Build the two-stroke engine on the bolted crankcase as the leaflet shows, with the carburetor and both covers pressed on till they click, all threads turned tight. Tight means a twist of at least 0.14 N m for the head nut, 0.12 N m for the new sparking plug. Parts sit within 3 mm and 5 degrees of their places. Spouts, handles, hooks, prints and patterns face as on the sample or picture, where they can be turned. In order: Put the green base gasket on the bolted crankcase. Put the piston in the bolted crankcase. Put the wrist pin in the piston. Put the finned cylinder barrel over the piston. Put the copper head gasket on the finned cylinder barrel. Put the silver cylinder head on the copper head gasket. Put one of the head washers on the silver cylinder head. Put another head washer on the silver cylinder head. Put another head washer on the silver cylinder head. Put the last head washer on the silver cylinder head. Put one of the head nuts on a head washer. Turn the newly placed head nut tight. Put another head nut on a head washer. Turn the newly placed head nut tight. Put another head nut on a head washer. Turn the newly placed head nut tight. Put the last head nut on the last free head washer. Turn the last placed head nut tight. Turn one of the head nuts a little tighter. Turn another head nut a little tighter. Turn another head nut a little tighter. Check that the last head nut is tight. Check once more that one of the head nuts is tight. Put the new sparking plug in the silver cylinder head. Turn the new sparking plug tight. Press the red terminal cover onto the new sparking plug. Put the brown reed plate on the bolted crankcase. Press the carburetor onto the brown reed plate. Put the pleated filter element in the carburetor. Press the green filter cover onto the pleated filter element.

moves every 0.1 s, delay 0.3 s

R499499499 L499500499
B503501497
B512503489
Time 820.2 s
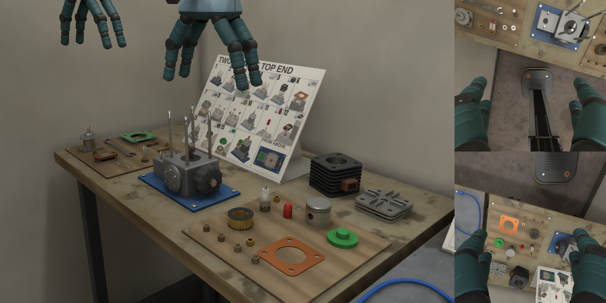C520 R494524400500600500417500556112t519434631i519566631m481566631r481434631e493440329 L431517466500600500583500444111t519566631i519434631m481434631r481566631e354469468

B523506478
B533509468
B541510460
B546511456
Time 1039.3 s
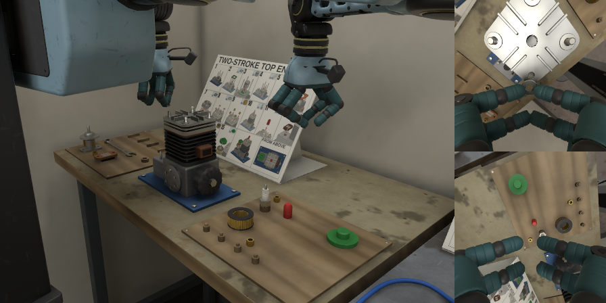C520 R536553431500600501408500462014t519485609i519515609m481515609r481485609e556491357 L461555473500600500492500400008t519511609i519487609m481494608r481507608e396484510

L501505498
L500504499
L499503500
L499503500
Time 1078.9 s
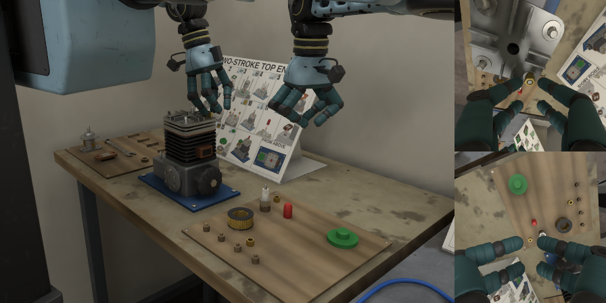C520 R536553431500600501408500462014t519485609i519515609m481515609r481485609e556491357 L494553469528595487542500591019t519517631i519482631m481483631r481518631e416465503

hold
hold
hold
Lt500496500i500505500m500504500r500495500
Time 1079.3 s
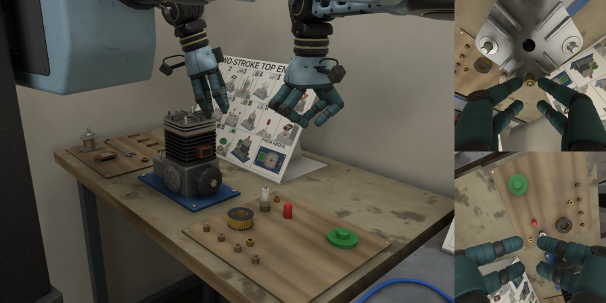C520 R536554431500600501408500462014t519485609i519515609m481515609r481485609e556491357 L494553470531595497509500600019t519517631i519482631m481483631r481518631e418461501

hold
Lt500496500i500505500m500504500r500495500
Lt500496500i500505500m500504500r500495500
Lt500498500i500501500m500504500r500495500
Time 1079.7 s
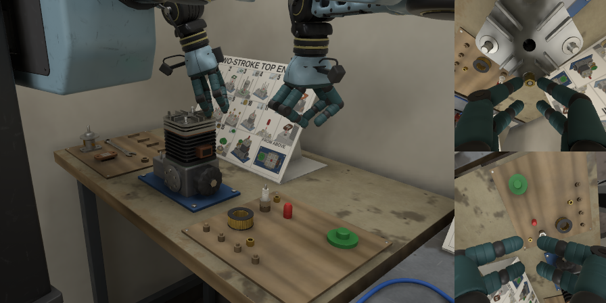C520 R536554431500600501408500462014t519485609i519515609m481515609r481485609e556491357 L494553470531595497508500600015t519515631i519484631m481484631r481516631e418461501

Lt500501500m500504500r500495500
Li500500499m500504500r500495500
Lm500504500r500495500
Lm500504500
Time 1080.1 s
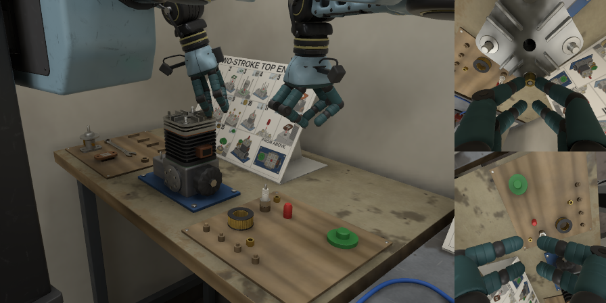C520 R536553431500600501408500462014t519485609i519515609m481515609r481485609e556491357 L494553470531595497508500600010t519513631i519486632m481489631r481510631e418461501

Lm500504500
Lt500497499i500506498m500504498r500495497
Lt500491497i500513495m500512494r500487493
Lt500487494i500520490m500518489r500480488
Lt500488494i500520490m500519489
L498499499500501500500t500488495r500480489
L498499498500509500500i500520490
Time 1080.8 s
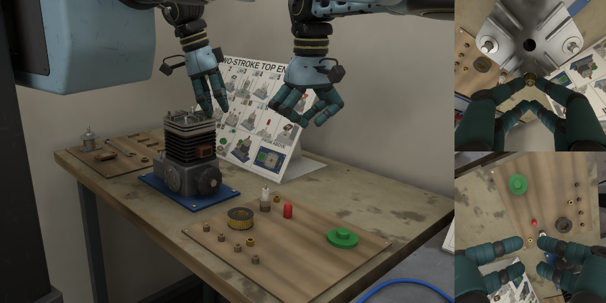C520 R536554431500600501408500462014t519485609i519515609m481515609r481485609e556491357 L494553470531595497508500600008t519512630i519488631m481493631r481505631e419461501

L498499497500520500500
L497499496500534500500i500520491
L496499495500546500500
L495500494500558500500
L493500494500565500500
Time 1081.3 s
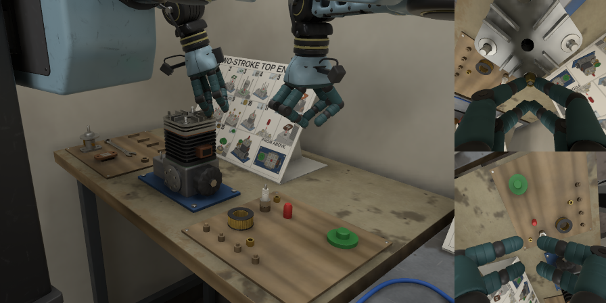C520 R536554431500600501408500462014t519485609i519515609m481515609r481485609e556491357 L494553470530595494518500598007t519512630i519488630m481494630r481504630e418462501

L492500495499570499500
L491499496499571499500
L491499498499572499500
L490500499500572500500e524513492
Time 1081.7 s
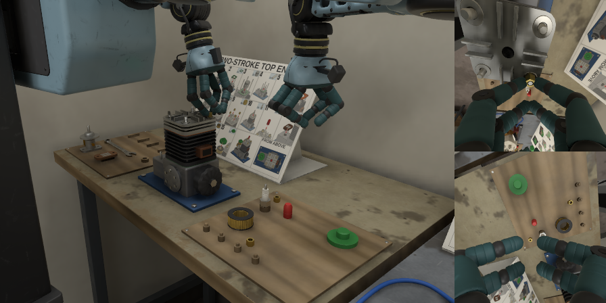C520 R536553431500600501408500462014t519485609i519515609m481515609r481485609e556491357 L493553467521595479571500570007t519512630i519488631m481494630r481504630e416470505

L491500501500572500500e527509489
L491499502500572500500e528506487
L492499504500571500500e525505487
L493499505500571500500e525503486
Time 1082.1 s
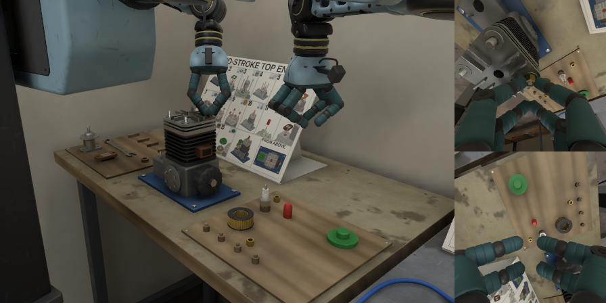C520 R536553431500600501408500462014t519485609i519515609m481515609r481485609e556491357 L490553466498595469600500493007t519512630i519488631m481494630r481504630e421478504

L494500506500571500500e523500486
L496500507500571500500e518498488
L498499507500571500500e515495489
L499499507500571500500e510493492
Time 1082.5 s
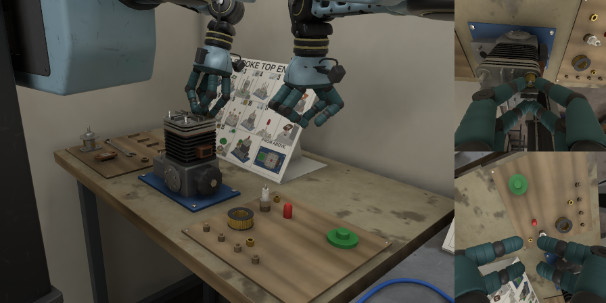C520 R536554431500600501408500462014t519485609i519515609m481515609r481485609e556491357 L487553468475595482561501421007t519512630i519488631m481494630r481504630e430480500

L501499507500572500500e505492495
L503499507500572500500e501492498
L504499505500572500500e496489501
L505499504500571500500
